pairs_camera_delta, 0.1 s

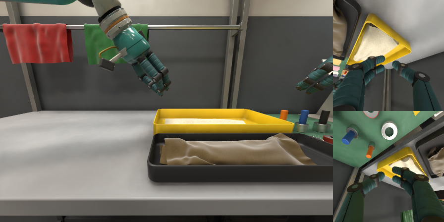R 362 -66 303, -43 72 54, -61 22 -76, 16, tips 0 -17 146, 12 16 147, -12 16 147. L -22 -64 327, 49 69 54, -61 -17 78, 16, tips 0 17 146, 12 -16 147, -12 -16 147. Base. Head 0 13. Camera 135, 0 -98 -22

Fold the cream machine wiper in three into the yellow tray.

R: position x=-11 y=+8 z=+4 rotation rx=-1.6 ry=-3.1 rz=-1.5 grip=-1 thumb thumb_x=+0 thumb_y=+0 thumb_z=+0 index index_x=+0 index_y=+0 index_z=+0 middle middle_x=+0 middle_y=+0 middle_z=+0 | L: position x=+0 y=+0 z=+0 grip=+1 thumb thumb_x=+0 thumb_y=+0 thumb_z=+0 index index_x=+0 index_y=+0 index_z=+0 middle middle_x=+0 middle_y=+0 middle_z=+0 | base forward=+0 left=+0 turn_left=+0.0 | head pan=+0.0 tilt=+0.1
